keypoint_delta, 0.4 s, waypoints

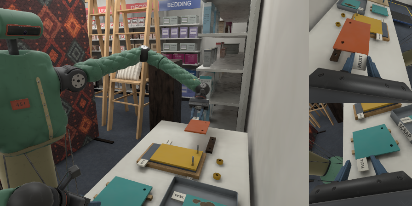R -212 472 496, 30 65 70, 92 0 -40, 59. L 229 422 1052, -31 63 -71, -92 0 39, 35. Camera 530, 0 30 95, 100 1 0

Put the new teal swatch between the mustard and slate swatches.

R502519504 L500500500509499496491499504
